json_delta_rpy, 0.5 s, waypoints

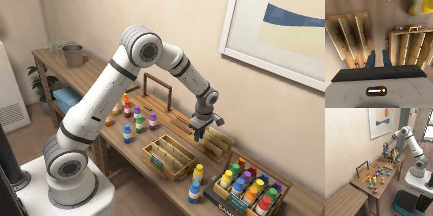R 587 -125 96, 0 0 -100, -100 -1 0, 21. Base. Camera -86 -542 793, 58 57 -58, 73 -69 6

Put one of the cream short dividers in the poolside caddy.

{"arm": {"position": {"x": 54.5, "y": -14.1, "z": 1.1}, "rotation": {"roll": 0.0, "pitch": -0.4, "yaw": 0.0}}}
